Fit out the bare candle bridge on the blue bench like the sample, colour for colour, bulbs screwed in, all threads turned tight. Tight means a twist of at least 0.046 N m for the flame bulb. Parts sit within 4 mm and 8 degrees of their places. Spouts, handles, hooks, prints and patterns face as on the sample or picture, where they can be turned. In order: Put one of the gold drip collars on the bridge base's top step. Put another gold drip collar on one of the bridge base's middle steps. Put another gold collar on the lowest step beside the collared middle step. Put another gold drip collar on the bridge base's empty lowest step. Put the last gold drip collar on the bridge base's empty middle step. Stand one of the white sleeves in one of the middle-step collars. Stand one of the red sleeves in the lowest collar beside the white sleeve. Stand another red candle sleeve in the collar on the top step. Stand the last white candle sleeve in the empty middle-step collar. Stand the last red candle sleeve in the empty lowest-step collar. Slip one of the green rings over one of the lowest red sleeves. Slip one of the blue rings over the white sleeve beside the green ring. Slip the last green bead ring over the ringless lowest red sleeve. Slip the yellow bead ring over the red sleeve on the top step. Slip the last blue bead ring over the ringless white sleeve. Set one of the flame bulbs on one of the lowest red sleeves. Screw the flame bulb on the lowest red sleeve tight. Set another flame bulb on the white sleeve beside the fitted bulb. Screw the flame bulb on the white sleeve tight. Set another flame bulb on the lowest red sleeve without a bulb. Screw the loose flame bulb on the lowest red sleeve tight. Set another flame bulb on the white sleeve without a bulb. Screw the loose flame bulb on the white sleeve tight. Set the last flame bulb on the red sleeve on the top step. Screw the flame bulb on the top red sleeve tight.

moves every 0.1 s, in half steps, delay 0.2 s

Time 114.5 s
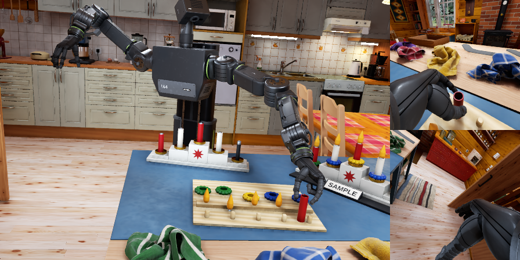C515 R378535586500600500457500410081t513490603i518589604m503590605r489590602l476588586e379486683 L579600458461578451422500562017t513481605i513440605m505463562r491466556l482467550e579545567

Lt501491497i501509497m500500497r500500497l500500498
L499496502t502488496i502511496l501500498
L499482502m500500497
L499464502t501487496i502512496m500500497r500500498l501499498
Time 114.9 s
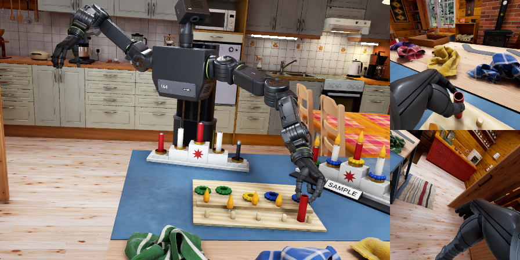C515 R378535586500600500457500410081t513490603i518589604m503590605r489590602l476588586e379486683 L579600458461578451422500562008t513475604i513447605m506463561r491466554l482467549e579545567

L500438504500506500500r500500498
L496420511500516500500m500500497r500500498l500500498
L488418543500528500500t501488497r500500498l500500498
L475428580500538500500
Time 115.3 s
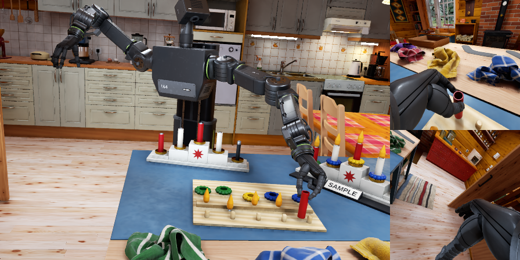C515 R378535586500600500457500410081t513490603i518589604m503590605r489590602l476588586e379486683 L579596458461578451422500562007t513474604i513446605m506463558r491466552l482466547e580543568

L467442610500550500500m500500498r500500498l500500498
L462452628500558500500
L458460635500568500500
L457462634499576502500m500499498r500499498l500499499
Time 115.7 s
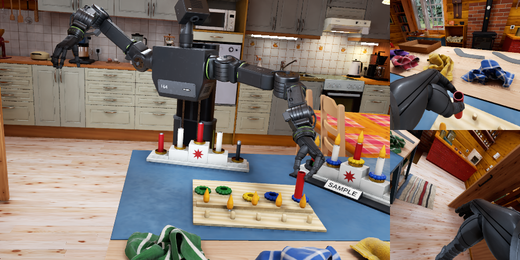C515 R378535586500600500457500410081t513490603i518589604m503590605r489590602l476588586e379486683 L576585467453578458434500575007t513474604i513447605m506463555r492467550l482466545e591538577

L455466633502584501500
L456466631501590503500e540486569
Re499504497 L454464630499594502500e528496557
L452464629498598504500
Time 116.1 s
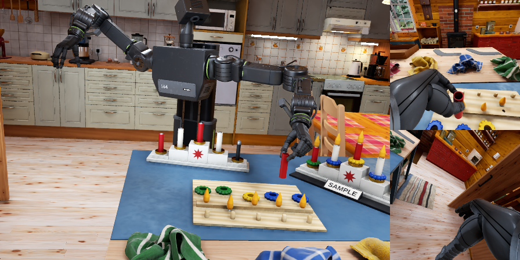C515 R378535586500600500457500410081t513490603i518589604m503590605r489590602l476588586e379486683 L569579490441579482471499596008t513474604i513447605m506462553r492466548l482465543e604532594

L452464629498598504500
L451468631500598504500
L453470632501594503500
L452472633501588503500
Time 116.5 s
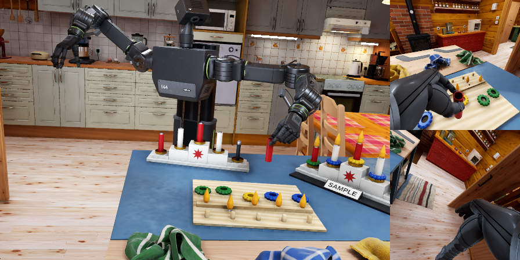C515 R378535586500600500457500410081t513490603i518589604m503590605r489590602l476588586e379486683 L563575508439579509514500599008t513474604i513447605m506462553r492466548l482465543e606532600

L451476635501580503500
L451480635502572501500
L455486628502562501500
L459492617502550501500
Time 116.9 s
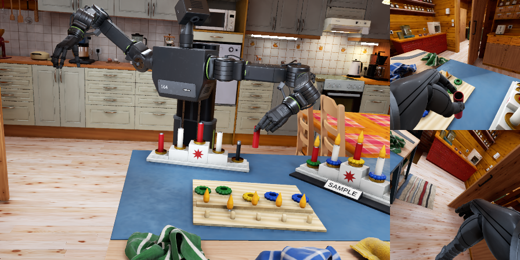C515 R378535586500600500457500410081t513490603i518589604m503590605r489590602l476588586e379486683 L556571529449578535557500582008t513474604i513447605m506462553r492466548l482465543e608532604

L466502600502540501500
L471512582502532501500e508504523
L481518560502522501500e505506512
L488522539502516501500e503504504
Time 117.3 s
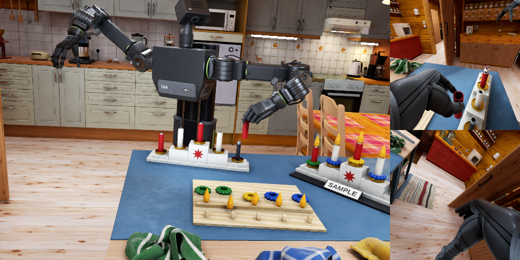C515 R378535586500600500457500410081t513490603i518589604m503590605r489590602l476588586e379486683 L550569548461578549578500562008t513474604i513447605m506462553r492466548l482465543e609532609

L493516521e501502498
L496510511e499502497
hold
hold
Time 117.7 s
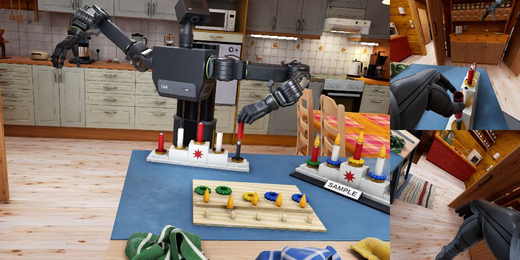C515 R378535586500600500457500410081t513490603i518589604m503590605r489590602l476588586e379486683 L547572555466578553584500554008t513474604i513447605m506462553r492466548l482465543e610532611

hold
L502504501
L502508501
L502510501
L502510501
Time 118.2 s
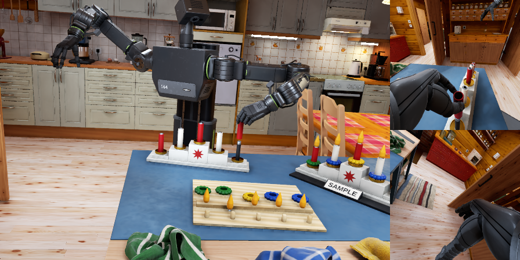C515 R378535586500600500457500410081t513490603i518589604m503590605r489590602l476588586e379486683 L547573556466578553585500553008t513474604i513447605m506462553r492466548l482465543e610533611

L501510503
L501512503
L501516503498500499500
L501520503
